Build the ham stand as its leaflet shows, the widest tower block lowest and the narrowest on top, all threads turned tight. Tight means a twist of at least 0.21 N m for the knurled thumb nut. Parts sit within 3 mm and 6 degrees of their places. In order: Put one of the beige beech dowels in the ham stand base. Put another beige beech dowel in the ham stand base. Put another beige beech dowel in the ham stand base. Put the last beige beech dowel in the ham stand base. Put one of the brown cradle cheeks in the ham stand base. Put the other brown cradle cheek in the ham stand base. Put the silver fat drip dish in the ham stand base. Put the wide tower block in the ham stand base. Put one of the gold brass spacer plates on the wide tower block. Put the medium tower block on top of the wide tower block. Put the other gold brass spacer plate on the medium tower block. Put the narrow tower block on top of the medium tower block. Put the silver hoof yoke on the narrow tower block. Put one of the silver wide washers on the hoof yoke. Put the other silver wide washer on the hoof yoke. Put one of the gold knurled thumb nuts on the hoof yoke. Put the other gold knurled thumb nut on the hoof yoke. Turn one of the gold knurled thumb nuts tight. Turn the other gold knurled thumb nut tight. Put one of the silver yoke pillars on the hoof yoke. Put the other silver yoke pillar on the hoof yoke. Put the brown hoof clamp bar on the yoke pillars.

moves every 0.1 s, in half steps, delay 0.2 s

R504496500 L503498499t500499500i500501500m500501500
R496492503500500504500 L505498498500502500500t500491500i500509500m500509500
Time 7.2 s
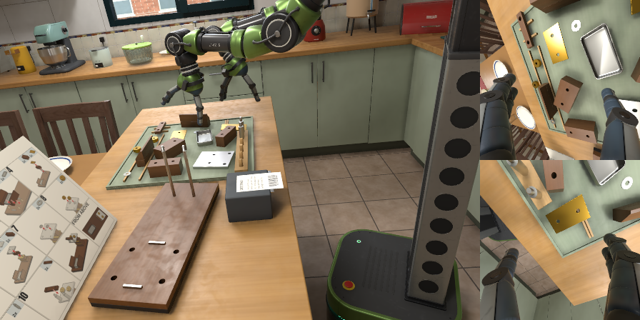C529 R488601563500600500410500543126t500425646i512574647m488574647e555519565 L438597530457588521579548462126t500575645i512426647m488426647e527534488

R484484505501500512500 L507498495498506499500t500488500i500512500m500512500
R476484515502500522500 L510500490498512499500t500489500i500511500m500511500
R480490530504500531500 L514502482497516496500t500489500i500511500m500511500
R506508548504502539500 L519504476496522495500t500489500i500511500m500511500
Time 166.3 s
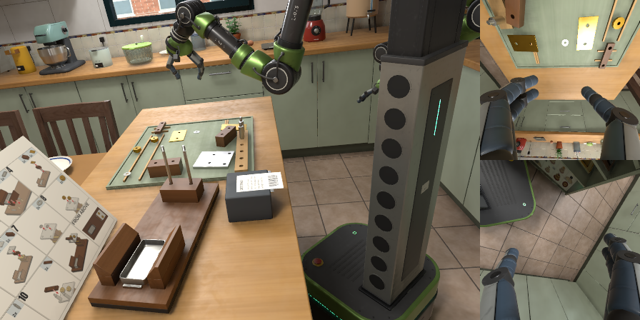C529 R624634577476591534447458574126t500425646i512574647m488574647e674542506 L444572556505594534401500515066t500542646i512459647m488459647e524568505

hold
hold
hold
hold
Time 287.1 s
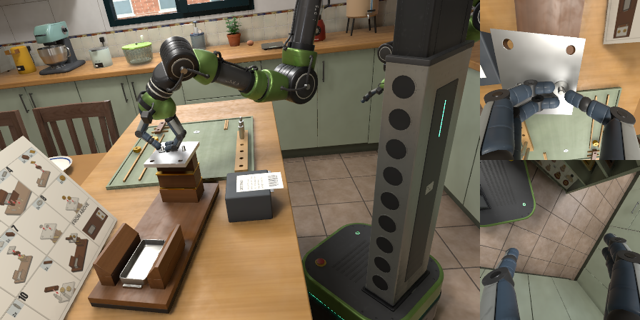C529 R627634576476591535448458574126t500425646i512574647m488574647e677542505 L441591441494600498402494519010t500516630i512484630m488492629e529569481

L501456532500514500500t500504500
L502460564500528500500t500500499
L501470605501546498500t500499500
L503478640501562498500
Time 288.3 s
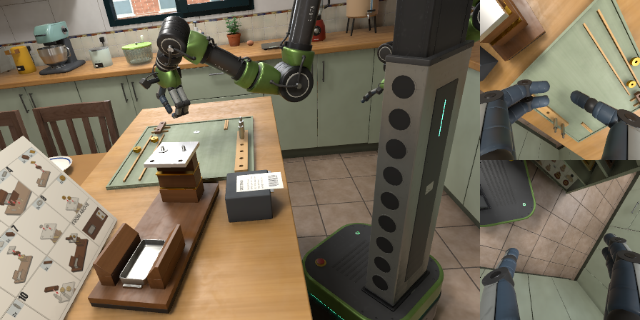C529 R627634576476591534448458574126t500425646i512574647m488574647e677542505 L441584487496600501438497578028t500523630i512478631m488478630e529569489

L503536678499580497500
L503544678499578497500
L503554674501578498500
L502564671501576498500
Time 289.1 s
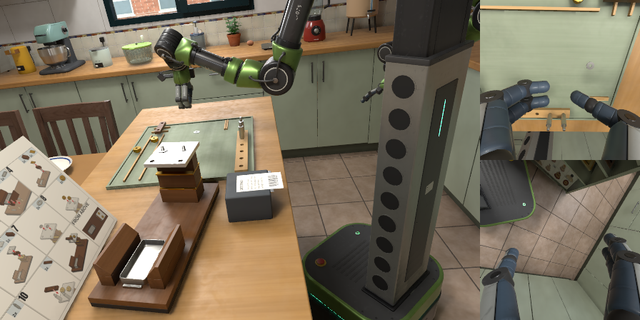C529 R627634576476591534448458574126t500425646i512574647m488574647e677542505 L443597539500600500515500599028t500523630i512478631m488478630e520567501

L503606567500530500500
L503588538
L503556515
hold
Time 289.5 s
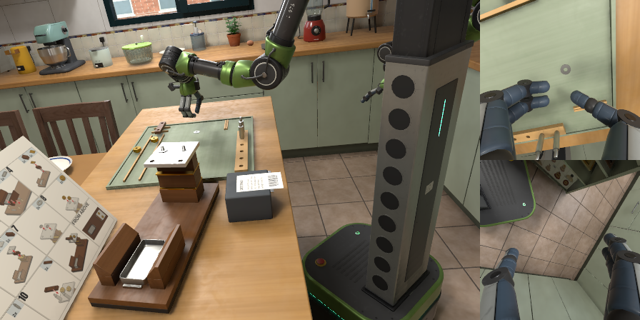C529 R627634576476591534448458574126t500425646i512574647m488574647e677542505 L443613557500600499540500592028t500523630i512478631m488478630e515564508

hold
hold
hold
hold
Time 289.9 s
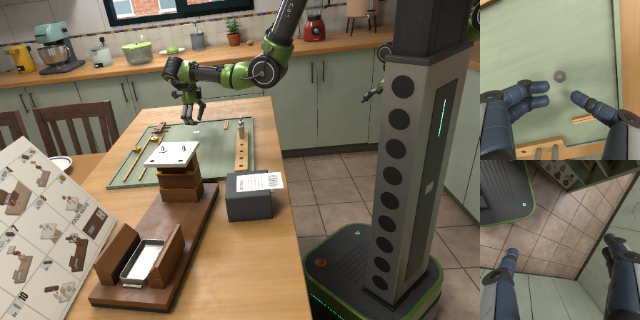C529 R627634576476591534448458574126t500425646i512574647m488574647e677542505 L443620559500600499543500590028t500523630i512478631m488478630e515564509

hold
hold
L501498498
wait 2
L501516498
L499532497
L499546497
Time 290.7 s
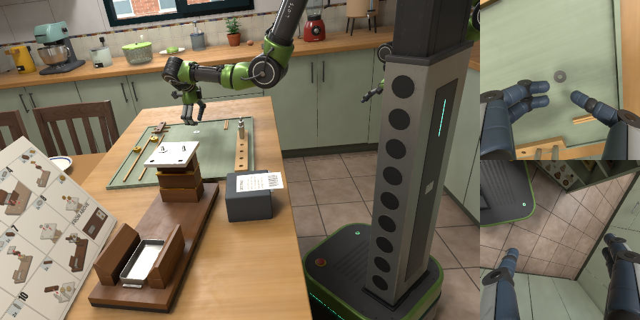C529 R627634576476591534448458574126t500425646i512574647m488574647e677542505 L443621559500600500543500590028t500523630i512478631m488478630e515564509

L498548499502500501500
L500546500
L500540500
hold
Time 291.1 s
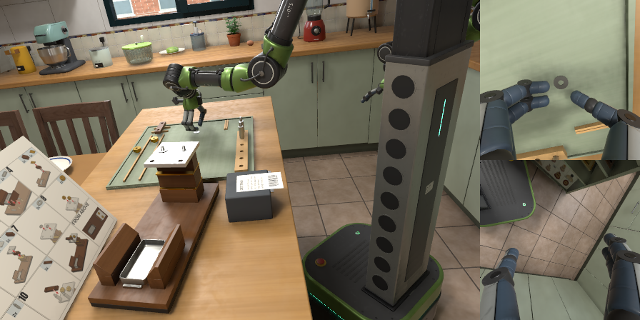C529 R627634576476591534448458574126t500425646i512574647m488574647e677542505 L443627558500600500543500590028t500523630i512478631m488478630e514564509

L501514498
hold
hold
hold
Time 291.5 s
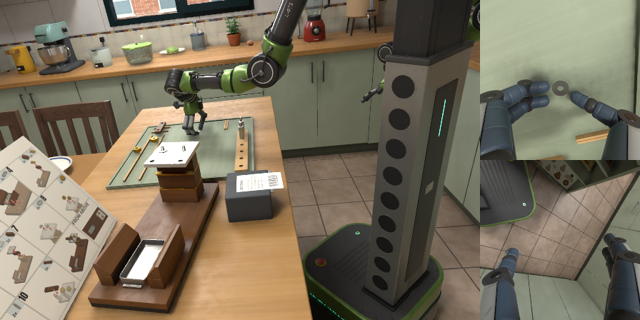C529 R627634576476591534448458574126t500425646i512574647m488574647e677542505 L443631559500600501543499590027t500522629i512478631m488478630e514563509

Lt500497501i500505500m500504500
Lt500496501m500505500
Li500505500
Lt500496501i500505500m500505500
Lt500496501i500505500m500505500
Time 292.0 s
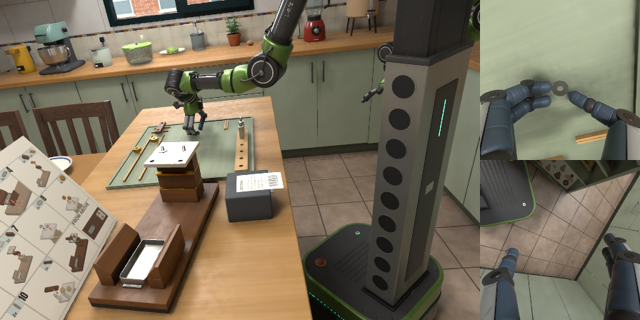C529 R627634576476591534448458574126t500425646i512574647m488574647e677542505 L443631559500600501543499590023t500521629i512481631m488481630e514563509

Lt500496501i500505500m500505500
Lt500496501i500505500m500505500
Lt500501500i500501499m500505500
Lt500501500m500505500
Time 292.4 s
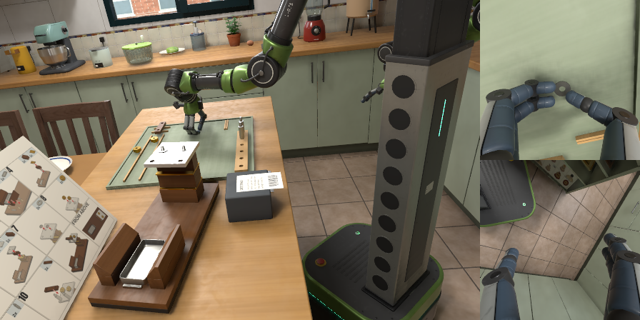C529 R627634576476591534448458574126t500425646i512574647m488574647e677542505 L443631559500600501543499590013t500516629i512486631m488487630e514563509

Lm500505500
Lt500501501m500505500
Lt500500501m500500499
Lt500498499i500503499m500500499
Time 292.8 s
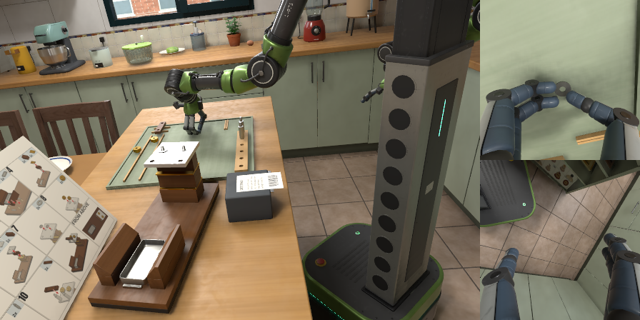C529 R627634576476591534448458574126t500425646i512574647m488574647e677542505 L442631559500600501543499590010t500517628i512486631m488493631e514563509

hold
Lt500497499
hold
hold
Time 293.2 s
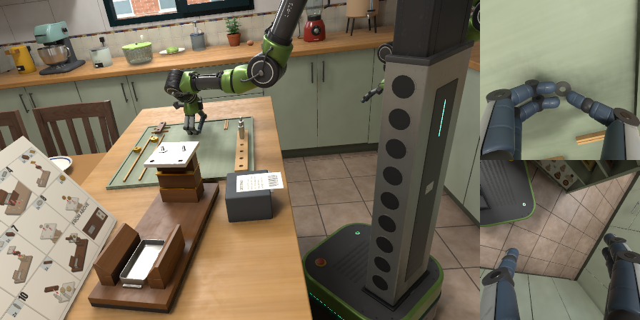C529 R627634576476591534448458574126t500425646i512574647m488574647e677542505 L442631559500600501543499590010t500517628i512486630m488493630e514563509

L501496498
L501488498
L501478498
L503466499
L505448496
L504426488500496500500
L506398472500490500500
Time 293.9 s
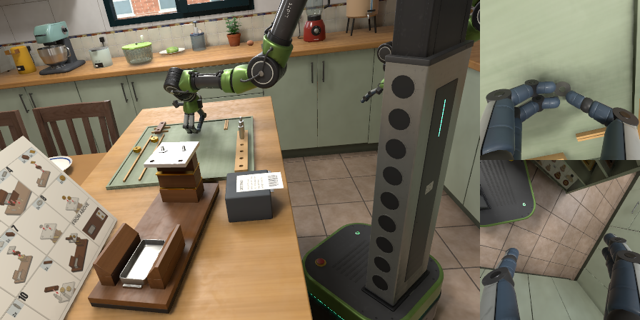C529 R627634576476591534448458574126t500425646i512574647m488574647e677542505 L442630558500600500543500590010t500517628i512486631m488493630e514563509

L508376450500482500500
L512366422500472500500
L513366398500462500500i500502499m500501500
L518380376498454499500t500499500
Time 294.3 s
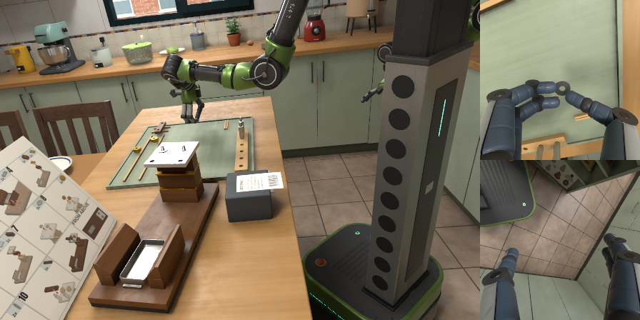C529 R627634576476591534448458574126t500425646i512574647m488574647e677542505 L443616555500600501540500592007t500515628i512488630m488493630e516565507

L520392361498448499500t500498502i500504501m500503501
L522408348498444499500t500498502m500502501
L521420341500442500500t500497502i500504501
L522432335500438500500t500496501i500505500
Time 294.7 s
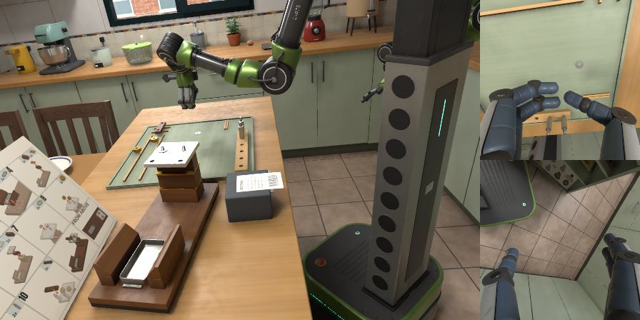C529 R627634576476591534448458574126t500425646i512574647m488574647e677542505 L444597539499600501520499598004t500514628i512490630m488494630e521567501

L521446346498442499500t500495500
L517464391498458499500t500495500
Lt500499499m500501499
Lt500498498i500502499m500503499
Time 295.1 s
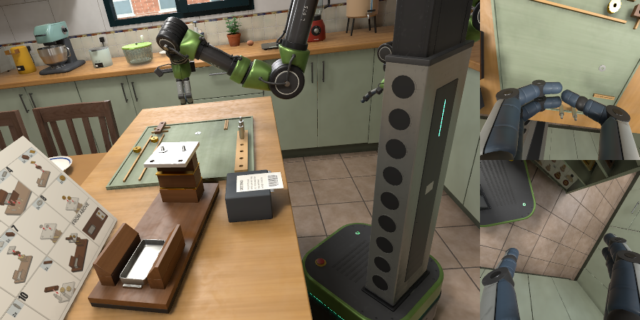C529 R627634576476591534448458574126t500425646i512574647m488574647e677542505 L447586515499600501489499599000t500510630i512495631m488496631e526569495

L501498494t500497498i500503499
Lm500502499
Lt500499500i500501500
L502500510500504500500t500501500i500499500m500499500
